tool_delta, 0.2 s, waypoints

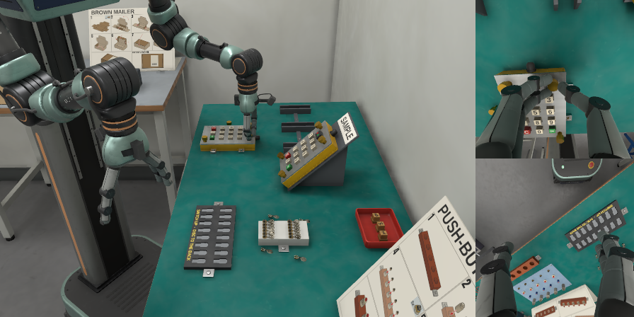R -219 477 628, 0 100 0, 61 0 80, 126, tips 0 -75 146, 12 74 147, -12 74 147. L 11 627 1132, 0 100 0, -16 0 -99, 8, tips 0 13 145, 12 -12 146, -12 -12 146. Base. Camera 679, -2 54 84, 100 4 0

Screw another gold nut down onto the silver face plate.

R500500500500500500500 L499500500500500605492t500491496i500508497m500509497 B500500500
